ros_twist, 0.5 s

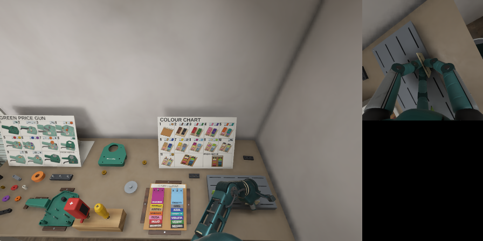R -15 -498 62, -36 -26 -90, 36 85 -38, 4, tips 0 -9 153, 10 6 154, -8 4 153. Base. Head -55 43. Camera 78 -68 841, 42 -60 -68, -82 -58 0

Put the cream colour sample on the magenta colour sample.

twist: {linear: {x: 0.038, y: 0.032, z: 0.098}, angular: {x: 0.14, y: -0.57, z: -0.42}}
gripper: {position: 0.043}
thumb: {thumb_x: 0.000, thumb_y: 0.062, thumb_z: -0.050}
index: {index_x: -0.078, index_y: -0.047, index_z: -0.078}
middle: {middle_x: 0.080, middle_y: -0.047, middle_z: -0.077}
cmd_vel: {linear: {x: 0.000, y: 0.000}, angular: {z: 0.000}}
head: {pan: 0.00, tilt: 0.00}
